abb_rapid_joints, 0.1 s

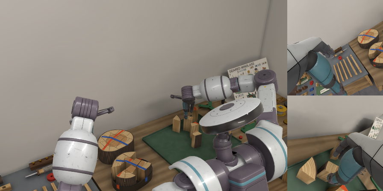R joints 136 50 -124 102 62 -80 109, 787 -363 141, 1 -2 -100, 61 -79 2, 59, tips 21 18 153, 30 97 154, 6 97 155. L joints 107 94 -31 122 100 -101 31, 433 477 515, 0 0 -100, -100 0 0, 119, tips 21 14 152, 30 -130 154, 6 -130 154. Torso joints 459. Base. Camera -606 812 1368, 73 -44 -52, -52 -85 -1
T_ROB_R: MoveAbsJ [136.3,50.0,-123.6,102.1,61.6,-80.4,108.7], vmax, fine, tool0;
T_ROB_R: g_MoveTo 59.0;
T_ROB_R: Set_thumb [21.4,17.8,153.5];
T_ROB_R: Set_index [29.6,97.2,154.5];
T_ROB_R: Set_middle [5.9,97.2,154.5];
T_ROB_L: MoveAbsJ [107.1,93.6,-30.6,122.3,99.9,-100.7,31.0], vmax, fine, tool0;
T_ROB_L: g_MoveTo 119.0;
T_ROB_L: Set_thumb [21.4,13.7,151.9];
T_ROB_L: Set_index [29.9,-129.6,153.6];
T_ROB_L: Set_middle [5.8,-130.1,154.5];
Set_torso [458.5];
Set_base [0.0,0.0,0.0];

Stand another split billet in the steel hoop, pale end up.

T_ROB_R: MoveAbsJ [134.6,49.8,-123.9,101.9,60.3,-79.5,109.8], vmax, fine, tool0;
T_ROB_R: g_MoveTo 52.5;
T_ROB_R: Set_thumb [21.4,21.8,153.5];
T_ROB_R: Set_index [29.6,94.2,154.4];
T_ROB_R: Set_middle [5.9,94.1,154.6];
T_ROB_L: MoveAbsJ [107.0,93.7,-30.7,122.4,100.0,-100.5,31.0], vmax, fine, tool0;
Set_torso [459.4];
Set_base [-0.1,0.0,0.0];
